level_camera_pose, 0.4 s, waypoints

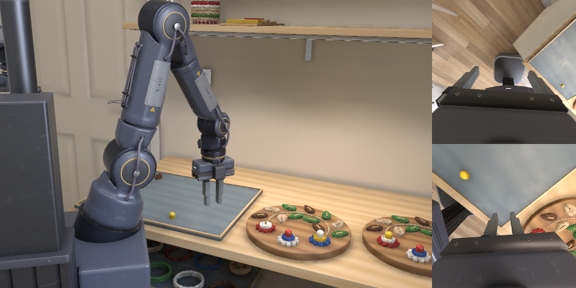R -1 496 1123, 0 100 0, 89 0 46, 27. L -593 291 1271, 0 100 0, 97 0 23, 110. Base. Camera 582, 0 28 96, 100 -2 0
R500624531500600500589500546027 L352573568500600500597500523110 B500500500

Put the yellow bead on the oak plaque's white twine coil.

R471627540500600500589500546027
